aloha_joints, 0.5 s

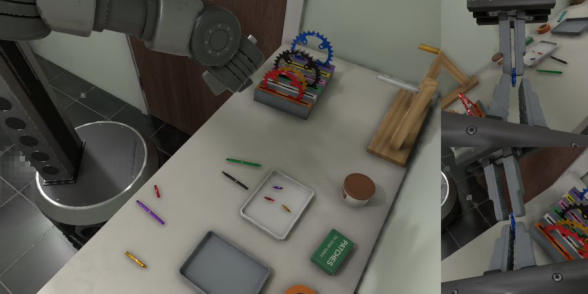R joints 94 52 -121 77 -30 46 -167, 585 -333 139, 7 73 -68, 85 32 42, 5. L joints 70 -13 -121 59 23 -12 -132, 574 -299 133, 41 -89 -17, -74 -22 -64, 13. Torso joints 761. Camera 527 -906 594, 3 63 -78, 100 -8 -3
[1.224, -0.231, -2.115, 1.038, 0.397, -0.215, -2.312, 0.12, 1.638, 0.912, -2.120, 1.345, -0.516, 0.799, -2.921, 0.04, 0.761]

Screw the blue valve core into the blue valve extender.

[1.048, -0.173, -1.720, 1.058, 0.174, -0.133, -1.686, 0.12, 1.638, 0.913, -2.120, 1.344, -0.515, 0.800, -2.922, 0.00, 0.761]
